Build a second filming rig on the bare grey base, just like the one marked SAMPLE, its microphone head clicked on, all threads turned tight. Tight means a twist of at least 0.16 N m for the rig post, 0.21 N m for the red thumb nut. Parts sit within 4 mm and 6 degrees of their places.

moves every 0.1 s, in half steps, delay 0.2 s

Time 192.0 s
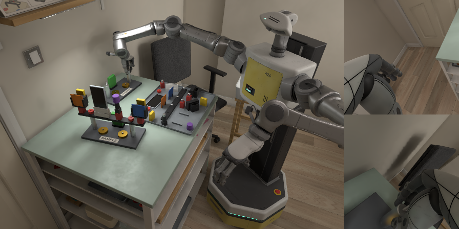C538 R426697621500600499536501593021t515531634i526567635m506568635r489545562e500624610 L549664385500600500586500551104t509510633i525388635m506387635r489387631e658631379

R504498500502440501500t500499500i500501499m500500499
R504496500502406501500t499495501i499505500m500504500
R504496500500394500500i500504500e556452576
R503496499500394500500r500500501
R503498499499394502500t500499500i500501500r500499505
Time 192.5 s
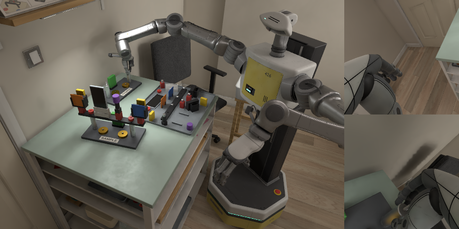C538 R426697621500600500484500599029t515527634i525572635m506572635r489545562e508616621 L550663385500600500586500551104t509510633i525388635m506387635r489387631e658631379

R502498501497394501500t500501499r500499506
R504496502497394501500t500501500i500501501r500499506
R504496502499398502500t501504500i500499500m500498500r500500505
R502498501499408502500t501504500i500496500m500496500
R501498503497420501500t501505500i500495500
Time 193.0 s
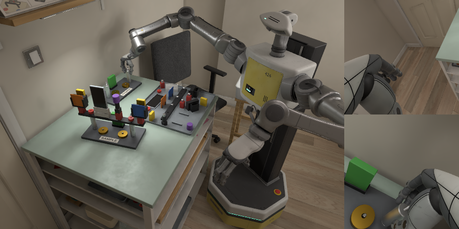C538 R426697620501600501409500542029t515528634i525573635m506573635r489543570e525616641 L549663386500600500586500551104t509510633i525388635m506387635r489387631e658631379

R500496504497446501500t501504500m500496500
R500494504498476504500i500497500m500501500
Rt501511497i500495498m500496498r500500499
Rt503528490i498488496m500488495r500500497
Rt505539482i497483493m499482492
